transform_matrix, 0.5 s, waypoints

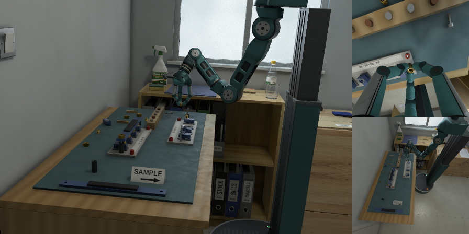R 447 -85 963, 0 0 -100, -72 -69 0, 11, tips 0 -13 152, 12 7 153, -13 7 153. Base. Camera 302 1755 1409, 9 -96 -27, -99 -10 5
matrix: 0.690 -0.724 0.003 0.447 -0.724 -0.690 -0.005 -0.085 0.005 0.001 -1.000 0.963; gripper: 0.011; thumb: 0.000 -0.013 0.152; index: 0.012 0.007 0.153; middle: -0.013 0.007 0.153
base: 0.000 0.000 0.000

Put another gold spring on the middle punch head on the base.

matrix: 0.765 -0.643 0.005 0.422 -0.643 -0.765 -0.002 0.075 0.005 -0.001 -1.000 0.948; gripper: 0.000; thumb: 0.000 -0.009 0.152; index: 0.007 0.003 0.150; middle: -0.008 0.005 0.150
